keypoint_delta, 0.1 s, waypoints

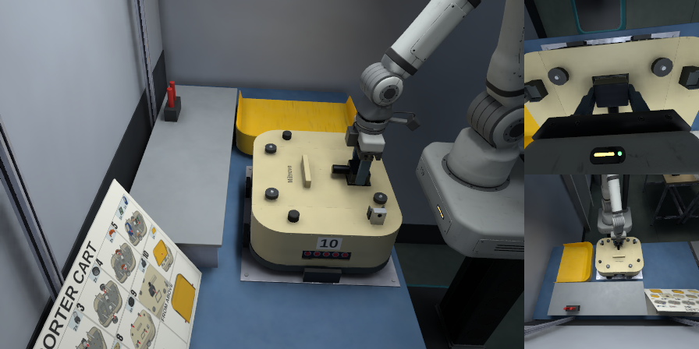R 260 609 779, -1 100 0, 0 0 -100, 55. Base. Camera 769, 4 63 78, 100 -6 0

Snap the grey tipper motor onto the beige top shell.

R499502499502499492503500512 B500500500
